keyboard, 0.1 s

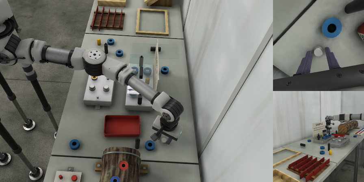R 157 945 488, 0 100 0, -87 0 49, 36. Base. Camera 968, 3 78 62, 100 -4 0

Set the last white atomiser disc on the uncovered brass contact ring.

> f1
